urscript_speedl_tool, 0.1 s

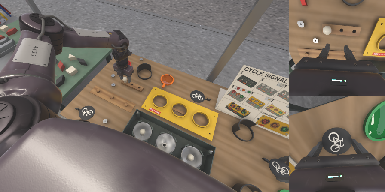R 691 735 24, 0 100 0, -60 0 -80, 99. L -124 634 524, 0 100 0, 88 0 -47, 48. Base. Camera 747, 0 85 53, 100 0 0

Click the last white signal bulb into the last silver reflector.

speedl(in_tool([0.000, 0.000, 0.000, 0.00, 0.00, 0.00]), a=5) # right
rq_move(40) # right
speedl(in_tool([0.131, -0.144, 0.020, 0.00, 0.00, 0.00]), a=5) # left
rq_move(143) # left
set_base([0.000, 0.000, 0.00])
